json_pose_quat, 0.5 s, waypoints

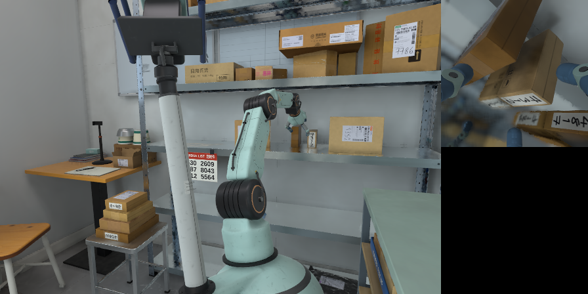R 345 -722 1040, 31 -74 -59, -80 -55 26, 92, tips 0 -53 146, 47 27 146, -47 27 146. Base. Camera -628 494 1169, 81 -56 -15, -57 -82 -2
{"arm": {"position": [0.345, -0.722, 1.040], "rotation": [0.309, 0.815, -0.363, 0.331], "gripper": 0.092, "thumb": [0.000, -0.053, 0.146], "index": [0.047, 0.027, 0.146], "middle": [-0.047, 0.027, 0.146]}, "base": [0.000, 0.000, 0.000]}

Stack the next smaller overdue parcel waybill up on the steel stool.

{"arm": {"position": [0.381, -0.732, 1.025], "rotation": [0.257, 0.793, -0.398, 0.382], "thumb": [0.000, -0.054, 0.146], "index": [0.047, 0.027, 0.147], "middle": [-0.046, 0.026, 0.147]}}
